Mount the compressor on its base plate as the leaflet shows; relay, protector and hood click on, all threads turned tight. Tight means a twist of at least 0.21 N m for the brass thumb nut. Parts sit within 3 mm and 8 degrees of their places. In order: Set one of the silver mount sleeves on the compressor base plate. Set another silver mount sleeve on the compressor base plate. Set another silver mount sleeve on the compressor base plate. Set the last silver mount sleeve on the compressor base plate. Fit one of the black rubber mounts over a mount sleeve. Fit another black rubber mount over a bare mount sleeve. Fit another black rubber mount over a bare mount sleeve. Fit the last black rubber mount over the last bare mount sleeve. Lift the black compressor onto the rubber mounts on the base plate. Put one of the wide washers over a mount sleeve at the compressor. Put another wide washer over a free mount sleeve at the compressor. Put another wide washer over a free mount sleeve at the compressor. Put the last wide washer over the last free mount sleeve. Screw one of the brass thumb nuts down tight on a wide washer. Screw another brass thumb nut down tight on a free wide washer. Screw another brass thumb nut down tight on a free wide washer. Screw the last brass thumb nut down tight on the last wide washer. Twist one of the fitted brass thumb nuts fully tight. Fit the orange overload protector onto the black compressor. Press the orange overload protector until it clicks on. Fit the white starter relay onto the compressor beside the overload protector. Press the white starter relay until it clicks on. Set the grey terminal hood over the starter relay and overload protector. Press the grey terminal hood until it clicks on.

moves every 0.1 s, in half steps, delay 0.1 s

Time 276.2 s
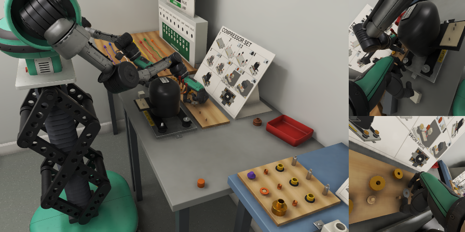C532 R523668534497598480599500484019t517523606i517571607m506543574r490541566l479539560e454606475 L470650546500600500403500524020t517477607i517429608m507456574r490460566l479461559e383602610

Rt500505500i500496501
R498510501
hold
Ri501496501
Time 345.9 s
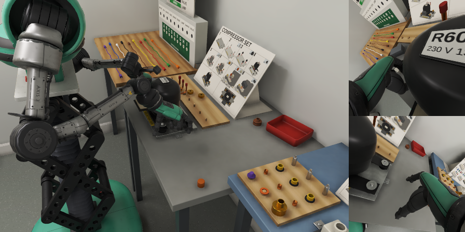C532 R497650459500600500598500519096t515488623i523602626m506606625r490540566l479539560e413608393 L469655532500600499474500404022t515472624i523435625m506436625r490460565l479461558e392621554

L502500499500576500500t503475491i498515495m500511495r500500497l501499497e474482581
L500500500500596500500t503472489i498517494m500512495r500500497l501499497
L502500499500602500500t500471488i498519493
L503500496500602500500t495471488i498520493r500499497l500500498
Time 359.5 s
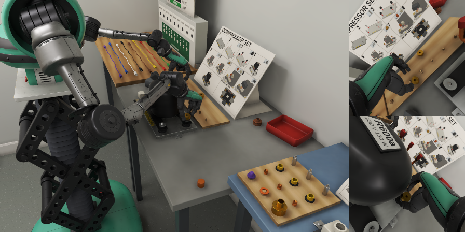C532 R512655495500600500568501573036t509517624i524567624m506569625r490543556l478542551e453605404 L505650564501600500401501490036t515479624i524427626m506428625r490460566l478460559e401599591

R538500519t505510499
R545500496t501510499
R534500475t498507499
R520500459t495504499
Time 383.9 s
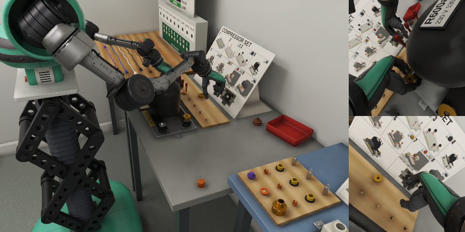C532 R539650525500600500586500551036t514521624i524572625m506573625r490540566l479539559e470602442 L497654544500600500400500508040t519484625i524430625m506430625r490460566l478461559e399602588

L538498482t495492499
L525498464t499490499
L503498454t502492499
L481498456t506494500
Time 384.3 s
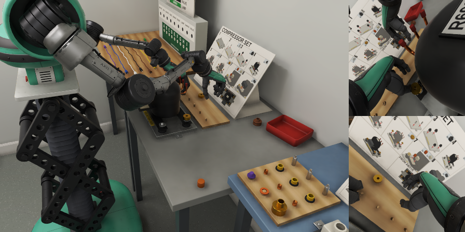C532 R540650525500600500586500551036t514521624i524572625m506573625r490540566l479539559e470602442 L503654542500600500400500509034t508479624i524430625m506430625r490460566l478461559e404602585

L462500472t508499500
L453504494t507505501
L459504520t505508502
L472504538t500511503
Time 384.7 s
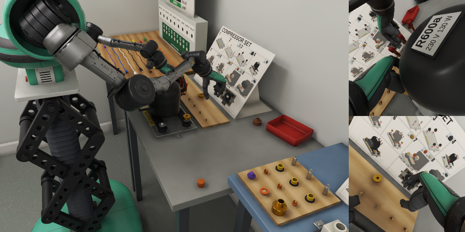C532 R540650524500600500586500551036t514521624i524572625m506573625r490540566l479539559e470602442 L498654536500600500400500509022t517466622i524430625m506430625r490460566l478461559e402604584

L494504547t497510502
L515504546t493508501
L536502529t491502500
L546500507t493496499
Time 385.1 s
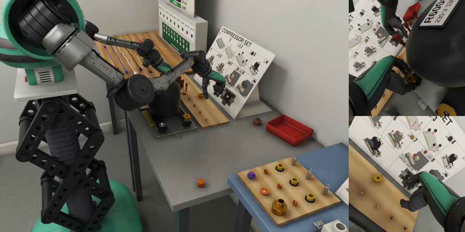C532 R539650525500600500586500551036t514521624i524572625m506573625r490540566l479539559e470602442 L497655544500600500400500508039t518484625i524430625m506430625r490460566l478461559e399602588

L538498482t496494499
L522498463t500493499
L502498457t502494500e515506484
L480498459t507495500
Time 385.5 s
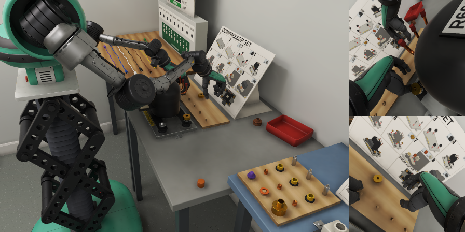C532 R540650525500600500586500551036t514521624i524572625m506573625r490540566l479539559e470602442 L503655542500600500400500509034t508479624i524430625m506430625r490460566l478461559e404603585

L462500472t508500501
L452504492t508505502
L456504519t505509502
L470504539t501511502
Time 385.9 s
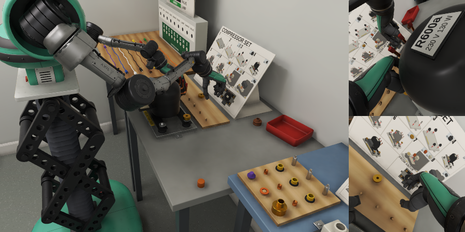C532 R540650524500600500586500551036t514521624i524572625m506573625r490540566l479539559e470602442 L497654536500600500400500509024t519469623i524430625m506430625r490460566l478461559e400604586

L496502546t497509501
L517502545t493506501
L534502528t492501500
L544500508t493495499
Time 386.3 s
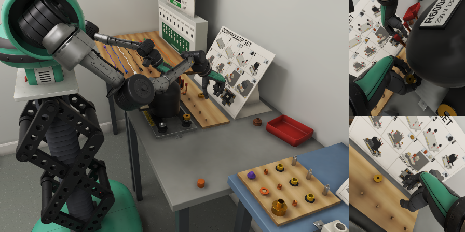C532 R539650525500600500586500551036t514521624i524572625m506573625r490540566l479539559e470602442 L496654543500600500400500509039t520484625i524430625m506430625r490460566l478461559e398602588

L538498482t497493499
L525498464t500492499
L501500455t502494499
L479500457t506496500
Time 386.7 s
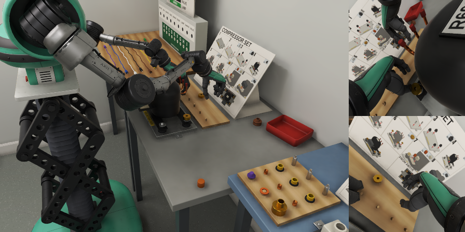C532 R540650525500600500586500551036t514521624i524572625m506573625r490540566l479539559e470602442 L503655542500600500400500509034t509479624i524430625m506430625r490460566l478461559e404603585

L460502472t508500501
L453504494t507505501
L457504521t504508502e465492528
L469504537t500510502
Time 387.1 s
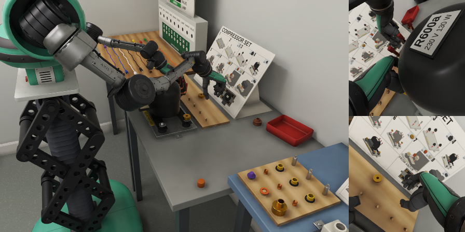C532 R540650524500600500586500551036t514521624i524572625m506573625r490540566l479539559e470602442 L497654536500600500400500509024t519469623i524430625m506430625r490460566l478461559e400604586

L484502532t497508501
Lt494504500
Lt495501500
Lt496500500
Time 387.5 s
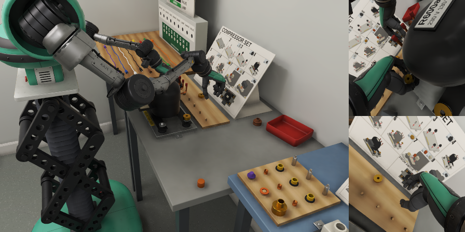C532 R540650525500600500586500551036t514521624i524572625m506573625r490540566l479539559e470602442 L494655541500600500400500509035t518480625i524430625m506430625r490460566l478461559e398602588

L501500502t496498500
L510500515
L522502527t498496499
L536500525t500495499
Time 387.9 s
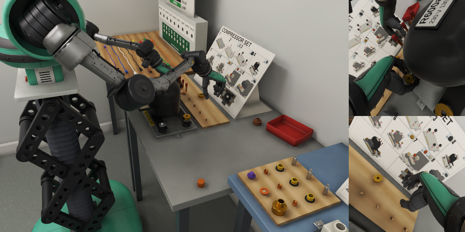C532 R540650525500600500586500551036t514521624i524572625m506573625r490540566l479539559e470602442 L495655542500600500400500509036t513481625i524430625m506430625r490460566l478461559e398602588

L546500509t501495499
L544498481t502497500
L531498458
L501498451t502500500
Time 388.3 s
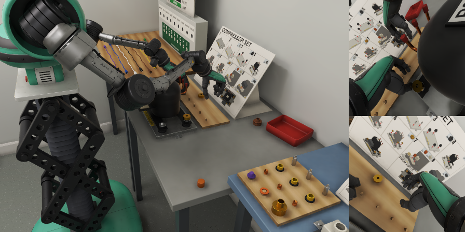C532 R540650525500600500586500551036t514521624i524572625m506573625r490540566l479539559e470602442 L503655544500600500400500509031t513476624i524430625m506430625r490460566l478461559e404602586

L473500457
L456500477
L450500502t500504501
L461500525t499504501
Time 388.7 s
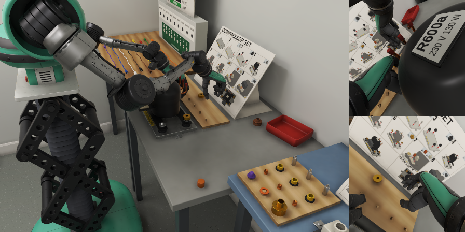C532 R540650525500600500586500551036t514521624i524572625m506573625r490540566l479539559e470602442 L500655535500600500400500509028t516473624i524430625m506430625r490460566l478461559e404604583

L473502537t497506501
L483498530t496503500
L486496518500496500500
L491496504500470500500t498499500e494508492
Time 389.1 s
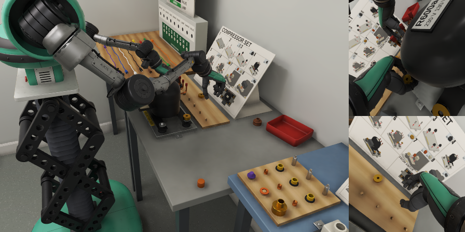C532 R540650525500600500586500551036t514521624i524572625m506573625r490540566l479539559e470602442 L494655541500600500400500508034t516478625i524430625m506430625r490460566l478461559e397603588

L496498500500444500500t500496500i500502500m500503500
L499498498500450500500t501494500i500504500m500505500
L500498500500472500500t501494500
Lt500494500i500504500m500505500
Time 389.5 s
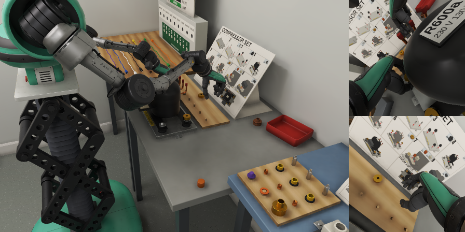C532 R540650525500600500586500551036t514521624i524572625m506573625r490540566l479539559e470602442 L492654541500600500402500481028t515475625i524431625m506432625r490460566l478461559e396606584

Lt500495500i500499500m501500500
L500500500t501493498i499503499m500503499
L500500500500506500500t502481493i498509497m500508496r500499498l501500498
L500502500500540500500t503470487i498516495m499515493r500500497
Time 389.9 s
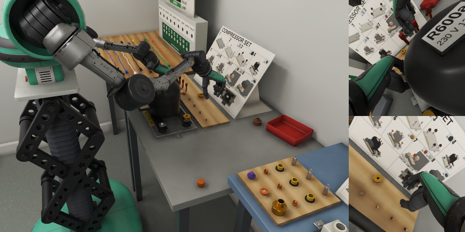C532 R540650525500600500586500551036t514521624i524572625m506573625r490540566l479539559e470602442 L492654541500600499403500477023t515472625i524432625m507434625r490460566l478461559e397607583

L500502500500576500500t503468487i498516495m499516493r500500497l501500497
L500500500500596500500i498517495r500500497
L499500498498598501500r500500497l500500498
L499500498498598501500m500514494r500500497l500500498
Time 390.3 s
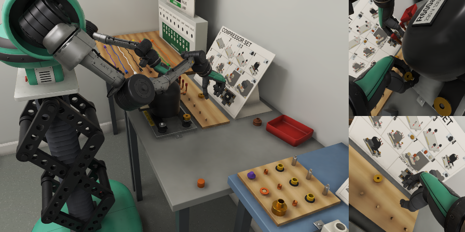C532 R540650525500600500586500551036t514521624i524572625m506573625r490540566l479539559e470602442 L493654541500600500402500521020t516470624i524433625m506436624r490460563l479461556e397600591

L499500498498592501500r500500497l500500498
L497500499497560499500
L496500497497526499500t497470487r500499497l500499498
L496500495
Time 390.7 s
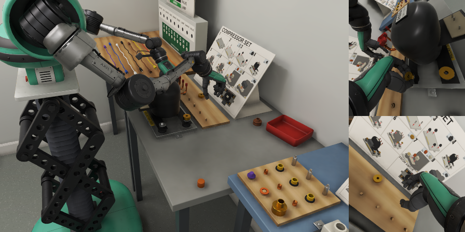C532 R540650525500600500586500551036t514521624i524572625m506573625r490540566l479539559e470602442 L493654542500600500430500572019t521469624i524433625m506438624r490460559l479460554e403592595

hold
Lt495477491i498514496m500509496l500500499
L496500495500496500500t498492498i499505499m500503499l501500500
L496500495500490500500t500501500i500499500m500499500r500500501l500500501
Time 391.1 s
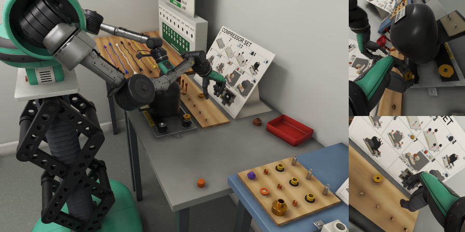C532 R540650525500600500586500551036t514521624i524572625m506573625r490540566l479539559e470602442 L493654542500600499432501573019t521469624i524433625m505438624r490459557l479459552e403592595

Lt500501500
L496500495501492502500t500501500i500498500m500498500
L496500495501464502500t500502500i500498500m500498500
L496500495501432502500t500503500i500497500m501497500
